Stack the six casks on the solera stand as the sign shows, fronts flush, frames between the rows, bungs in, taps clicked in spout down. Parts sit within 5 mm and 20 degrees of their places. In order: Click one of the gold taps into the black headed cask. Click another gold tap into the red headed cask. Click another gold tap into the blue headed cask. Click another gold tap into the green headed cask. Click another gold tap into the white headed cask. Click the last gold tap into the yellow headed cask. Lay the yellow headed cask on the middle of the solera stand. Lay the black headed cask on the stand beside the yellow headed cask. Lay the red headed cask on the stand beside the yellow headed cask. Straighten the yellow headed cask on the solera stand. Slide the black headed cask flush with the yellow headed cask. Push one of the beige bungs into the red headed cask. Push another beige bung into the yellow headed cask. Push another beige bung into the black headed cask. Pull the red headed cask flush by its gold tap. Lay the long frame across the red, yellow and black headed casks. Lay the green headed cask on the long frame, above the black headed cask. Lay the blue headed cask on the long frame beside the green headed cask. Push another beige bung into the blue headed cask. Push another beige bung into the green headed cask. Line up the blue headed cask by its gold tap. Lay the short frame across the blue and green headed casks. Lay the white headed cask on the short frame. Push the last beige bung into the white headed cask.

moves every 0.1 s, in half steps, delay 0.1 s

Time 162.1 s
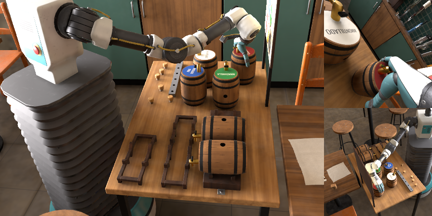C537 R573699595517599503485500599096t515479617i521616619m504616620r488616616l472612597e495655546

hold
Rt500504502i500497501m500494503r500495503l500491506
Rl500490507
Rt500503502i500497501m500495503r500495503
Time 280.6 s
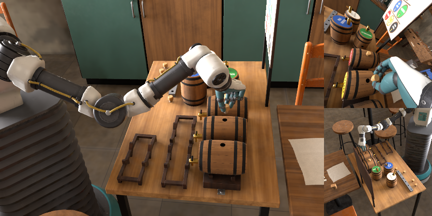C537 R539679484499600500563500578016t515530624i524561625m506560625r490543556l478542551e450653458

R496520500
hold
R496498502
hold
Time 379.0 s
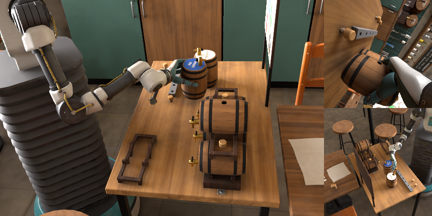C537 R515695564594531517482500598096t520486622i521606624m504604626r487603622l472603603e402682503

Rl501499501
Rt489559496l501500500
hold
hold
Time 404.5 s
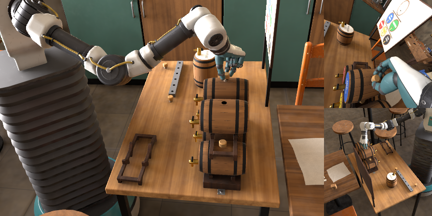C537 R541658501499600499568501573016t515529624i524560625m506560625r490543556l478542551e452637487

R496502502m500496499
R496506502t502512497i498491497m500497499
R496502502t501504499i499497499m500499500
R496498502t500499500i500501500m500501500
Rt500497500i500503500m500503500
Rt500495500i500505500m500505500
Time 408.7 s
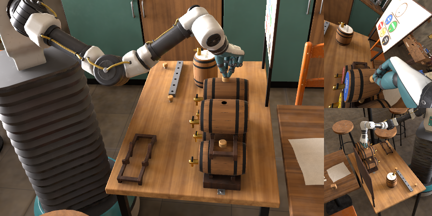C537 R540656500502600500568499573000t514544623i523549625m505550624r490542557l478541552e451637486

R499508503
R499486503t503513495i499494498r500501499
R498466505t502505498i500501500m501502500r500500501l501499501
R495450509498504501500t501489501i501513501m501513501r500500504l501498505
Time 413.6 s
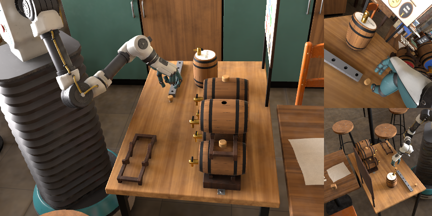C537 R490708564500600501599500484036t515521624i524572625m506573625r490540566l478539559e404679518

hold
R501500502
hold
hold
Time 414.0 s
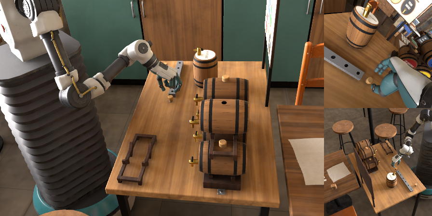C537 R490710564500600500599500485036t515521624i524572625m506573625r490540566l478539559e403679518

hold
hold
R501498502
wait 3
R500516504
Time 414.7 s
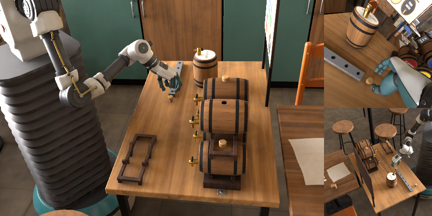C537 R490710564500600500599500485036t515521624i524572625m506573625r490540566l478539559e403679518

R500534504497500499500
R498548505
R499544503
R499534503
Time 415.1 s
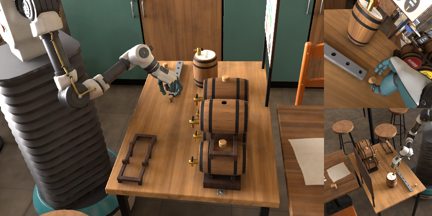C537 R490717564500600499599500485036t515521624i524572625m506573625r490540566l478539559e401681521

R498522501
hold
R498502501
hold
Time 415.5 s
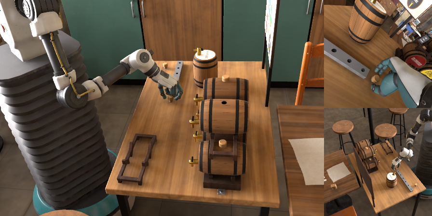C537 R490721564500600499599500485036t515521624i524572625m506573625r490540566l478539559e399681522

Rt500505500i500495500m500495500
hold
Ri500495500
Rt500504500i500495500m500495500
Rt500504500i500495500m500495500
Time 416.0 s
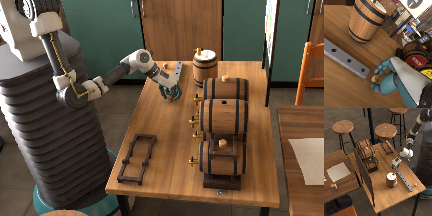C537 R490722564500600499599500485027t515526624i524567625m506568625r490540566l478539559e399681522

Ri500495500
Rt500504500i500495500m500495500
Rt500499500i500499500m500495500
Rm500498500
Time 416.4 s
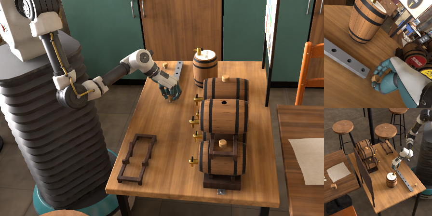C537 R490722564500600499599500485020t515528624i524563626m506563625r490540566l478539559e399681522

Rt501507498i499497499m500499499
Rt501514496i499494498m500497498r500500497l500500498
Rt501511498i499495499m500498499l501500497
Ri499494498m500496498r500500497
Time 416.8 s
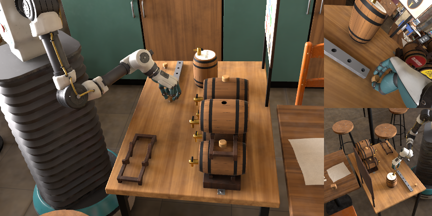C537 R490722564500600499599500485017t515530624i524562625m506562625r490540564l478540558e399681522

Rt501510498r500500497l501501498
Rt501511497i499493498m500494498r500500497l501500498
Rt501512496m500495498l500500498
Ri499493498r500500497l500500498
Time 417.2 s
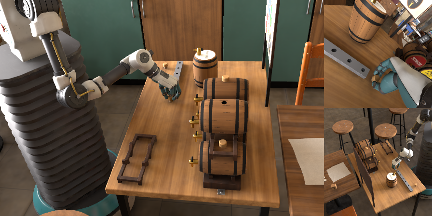C537 R490722564500600499599500485017t515529624i524561625m506562625r490540561l479540556e399681522

R499492503t501513497l500500498
R499470503r500501497l500501498
R503448503t501513497i499492498m500494498l500501498
R514438507500490500500
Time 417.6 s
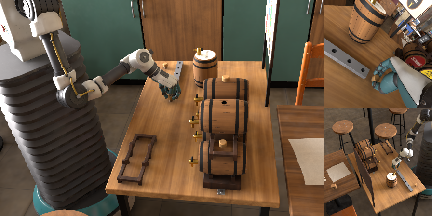C537 R490719564500600499599500485017t515530624i524562625m506562625r490541558l479540553e401681522

R525442513499480503500t501514496r499501499l500501499
R537440521498468505500l500501499
R548436527496462506500i498492497r500501499
R552434530496460506500m500493497r500502499
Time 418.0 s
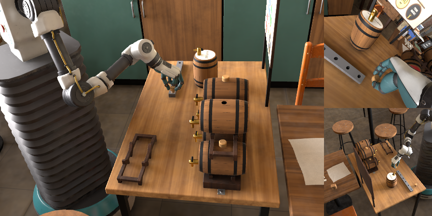C537 R495708567498600498600502499016t515530624i525561626m506562625r490541557l478542551e412677519

R551436529497458503500t501515495
R550436527497458503500
R550436527497458503500
R550436527500458504500
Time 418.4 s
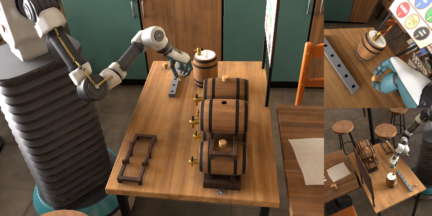C537 R504697571496600496597505523016t515530624i524561625m507562625r490543556l478542551e422672519

R548438526500458504500
R546438522500458504500
R546438522502458504500
R544438518503458501500
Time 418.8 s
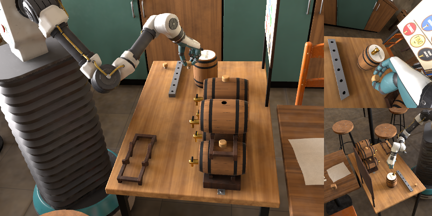C537 R515684576494600493585508552016t515530624i524561625m507562625r490543556l478542551e438663524

R543440519503458501500
R542440517503458501500
R544442516505458502500
R543446515504458500500
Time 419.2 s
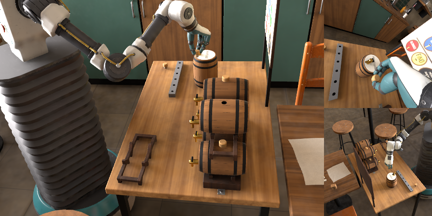C537 R523675580495600493569508572016t515530624i524561625m507562625r490543556l478542551e446657529

R542452513506458500500
R535462511506466498500
R527472508506474498500
R513484505502484499500t502516495
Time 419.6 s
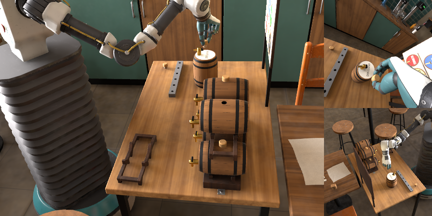C537 R531666582496600496548506588016t515530624i524561625m507562625r490543556l478542551e455648538

hold
hold
hold
hold
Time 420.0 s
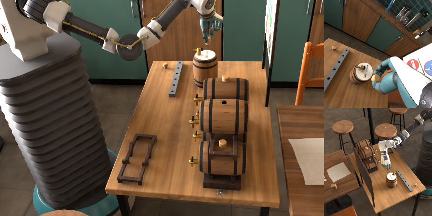C537 R533665583496600496541505591016t515530624i524561625m507562625r490543556l478542551e457646541

hold
R497496497
hold
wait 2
R496494502
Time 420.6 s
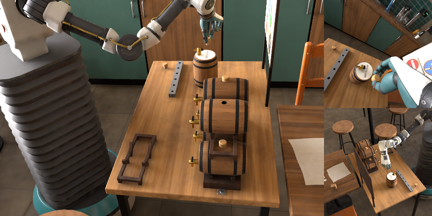C537 R533665582496600496542505591016t515530624i524561625m507562625r490543556l478542551e457646540

R496484502e499488498
R496466502e500470500
R496446500e500452500
R496440500e501444502
R496444500e499444503
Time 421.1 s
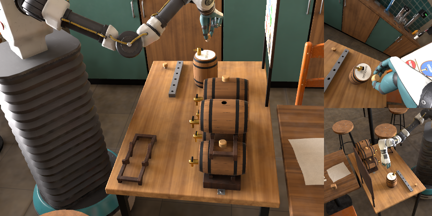C537 R533659583496600497542505591016t515530624i524561625m507562625r490543556l478542551e457641540

R498452501e499448503
R498464501t503515496i498491497m499493497e496454500
Re496472500
hold
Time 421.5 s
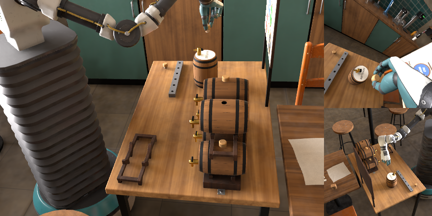C537 R533650582496600496542505591016t516530624i524561625m506561625r490543556l478542551e457630541

hold
hold
hold
hold
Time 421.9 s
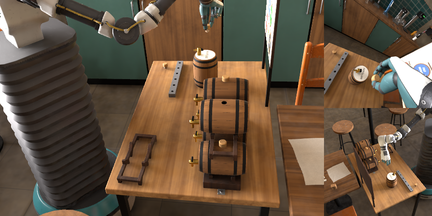C537 R533650582496600496542505591016t516530624i524561625m506561625r490543556l478542551e456630541

B500498497
Rt501516495 B500494486
B500487470
B500480455
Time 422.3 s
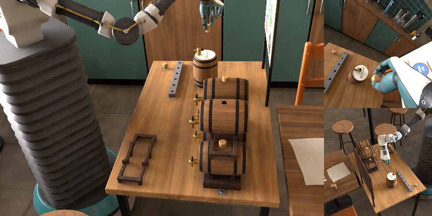C537 R534650580496600496543505590016t516530624i524561625m506561625r490543556l478542551e456630539

B500474443
B500469433
B500467427
B499466425
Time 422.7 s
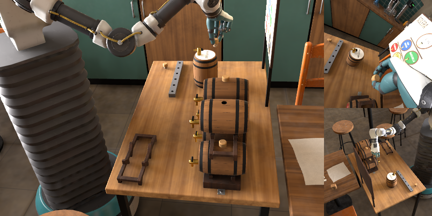C537 R538650543496600497556505582016t516530624i524561625m506561625r490543556l478542551e455630515

Rt500515495 B499467426
B499470432
B499475442
B499479453
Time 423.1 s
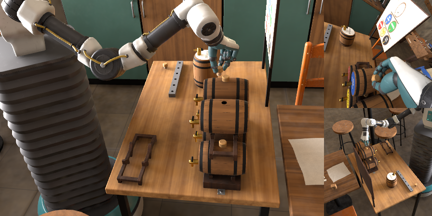C537 R533650489495600498574505567016t515530624i524561625m506561625r490543556l478542551e444630479

B500485468
B500493484
hold
hold
